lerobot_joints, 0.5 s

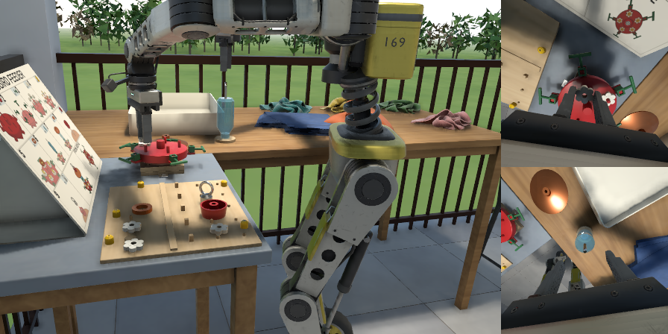R joints 128 61 -123 121 -74 83 -127, 368 -258 1047, 0 0 -100, 0 -100 0, 76. L joints 89 20 -107 74 -86 73 90, 516 98 898, 0 0 -100, 60 -80 0, 32. Torso joints 445. Base. Camera 157 1058 1163, 9 -94 -32, -99 -10 3
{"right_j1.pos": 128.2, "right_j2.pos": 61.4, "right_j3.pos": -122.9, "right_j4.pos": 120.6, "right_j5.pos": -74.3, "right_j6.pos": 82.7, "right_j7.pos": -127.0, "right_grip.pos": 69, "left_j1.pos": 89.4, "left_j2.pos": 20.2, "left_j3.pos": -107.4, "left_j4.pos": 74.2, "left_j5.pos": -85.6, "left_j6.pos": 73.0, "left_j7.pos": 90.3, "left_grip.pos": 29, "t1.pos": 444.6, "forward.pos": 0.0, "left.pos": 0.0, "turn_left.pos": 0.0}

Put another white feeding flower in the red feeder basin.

{"right_j1.pos": 128.2, "right_j2.pos": 61.4, "right_j3.pos": -122.9, "right_j4.pos": 120.6, "right_j5.pos": -74.3, "right_j6.pos": 82.7, "right_j7.pos": -127.0, "right_grip.pos": 69, "left_j1.pos": 86.6, "left_j2.pos": 19.2, "left_j3.pos": -108.3, "left_j4.pos": 71.9, "left_j5.pos": -87.0, "left_j6.pos": 70.7, "left_j7.pos": 89.8, "left_grip.pos": 0, "t1.pos": 444.6, "forward.pos": -0.1, "left.pos": 0.0, "turn_left.pos": 0.0}
